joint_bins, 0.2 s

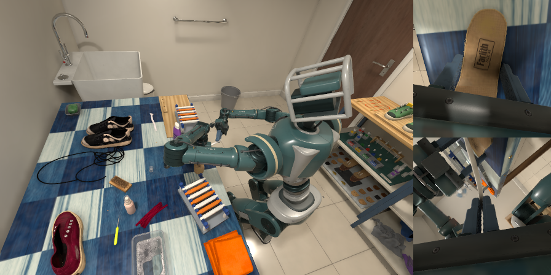R joints 64 4 -80 60 -39 78 -159, 373 146 816, -68 69 -24, -14 -45 -88, 5. L joints 98 63 -116 121 89 -85 -157, 330 296 755, -21 14 -97, 55 83 0, 61. Torso joints 266. Base. Camera -219 695 1594, 57 -45 -69, -54 -84 10

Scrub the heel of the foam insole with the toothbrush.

126 136 128 138 127 127 129 0 128 128 128 128 128 128 128 128 128 128 128 128
